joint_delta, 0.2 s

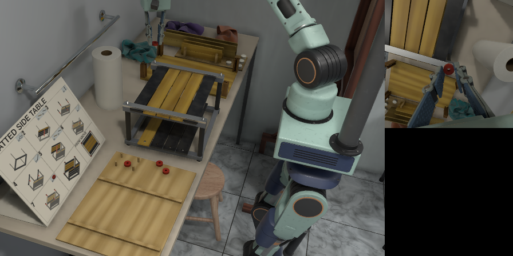R joints 44 54 39 62 -31 74 -132, 604 -265 301, 0 1 -100, 84 55 0, 23. Torso joints 444. Camera 135 1094 1049, 17 -76 -63, -96 -27 7

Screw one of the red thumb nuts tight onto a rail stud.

R500532500455483507431494
